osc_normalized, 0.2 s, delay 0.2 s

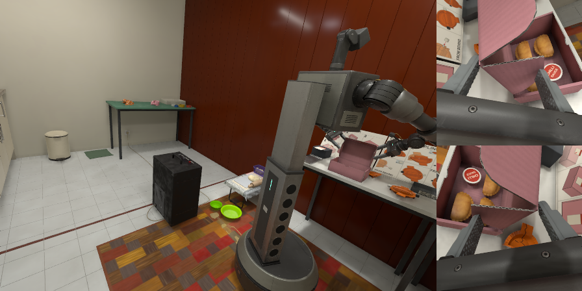R 559 -12 187, -20 72 -66, 65 60 46, 80. L 474 169 185, 39 -74 -55, -88 -12 -46, 80. Base. Camera -814 -879 514, 29 90 -31, 96 -26 12

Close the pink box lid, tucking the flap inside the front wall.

[-0.052, -0.013, -0.025, 0.053, -0.104, 0.002, -0.39, -0.043, -0.024, -0.019, 0.048, -0.104, -0.008, -0.35, 0.000, 0.000, 0.000]
